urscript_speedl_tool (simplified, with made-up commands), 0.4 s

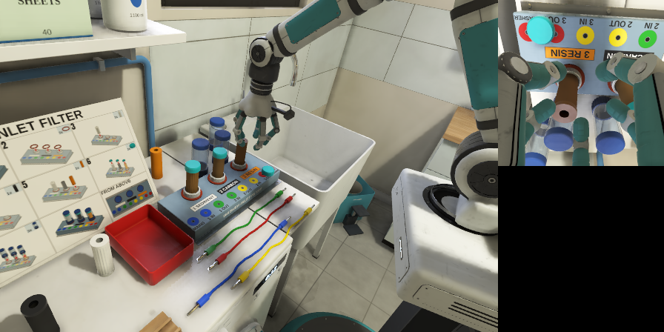R 70 422 751, 0 100 0, -100 0 -1, 56, tips 0 -36 147, 34 -11 146, 21 29 147, -21 29 146, -34 -11 147. Base. Camera 599, 8 57 82, 99 -14 0

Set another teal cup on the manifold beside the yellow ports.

speedl(in_tool([0.069, 0.184, -0.001, 0.00, 0.00, -0.17]), a=5)
rq_move(164)
set_thumb([0.000, 0.000, 0.000])
set_index([0.000, 0.000, 0.000])
set_middle([0.000, 0.000, 0.000])
set_ring([0.000, 0.000, 0.000])
set_little([0.000, 0.000, 0.000])
set_base([0.000, 0.000, 0.000])
